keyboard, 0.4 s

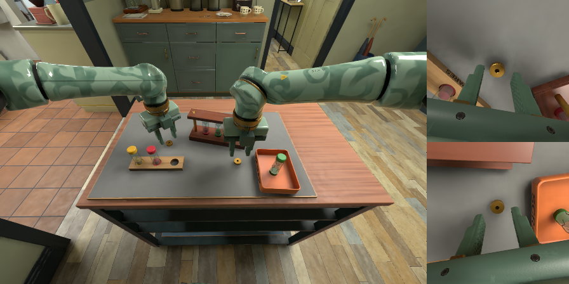R 82 382 302, 0 100 0, 100 0 4, 39. L -162 403 383, 0 100 0, 78 0 63, 40. Camera 1233, 0 75 67, 100 0 0

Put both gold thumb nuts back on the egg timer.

R> f16 s1 q1
